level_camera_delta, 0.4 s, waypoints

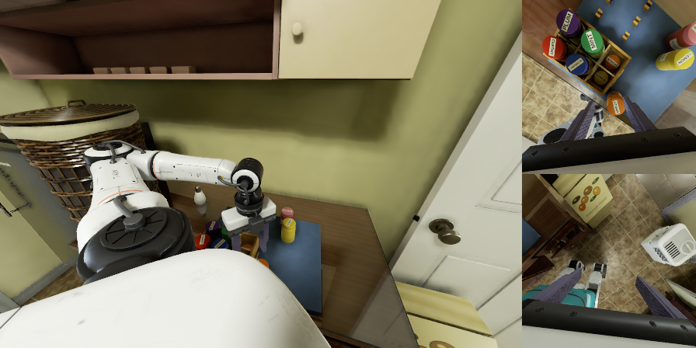R 303 189 -191, 0 100 0, 42 0 -91, 128. L -29 443 332, -1 100 1, 87 0 49, 67. Base. Head 65 29. Camera 582, 0 48 88, 100 0 0

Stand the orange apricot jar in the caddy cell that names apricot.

R500500500500500500500 L527506485500500499500 E499500
